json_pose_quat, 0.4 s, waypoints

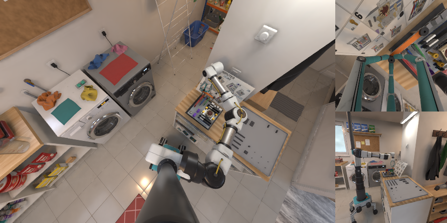R 713 -98 124, 1 0 -100, -100 2 -1, 15, tips 0 -13 199, 12 7 199, -13 8 199. Base. Camera 38 15 1063, 33 14 -93, 37 -93 0
{"arm": {"position": [0.713, -0.098, 0.124], "rotation": [0.003, -0.699, 0.715, -0.002], "gripper": 0.015, "thumb": [0.000, -0.013, 0.199], "index": [0.012, 0.007, 0.199], "middle": [-0.013, 0.008, 0.199]}, "base": [0.000, 0.000, 0.000]}

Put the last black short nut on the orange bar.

{"arm": {"position": [0.712, -0.098, 0.120], "gripper": 0.000, "thumb": [0.000, -0.001, 0.195], "index": [-0.004, 0.000, 0.193], "middle": [0.006, -0.003, 0.192]}}
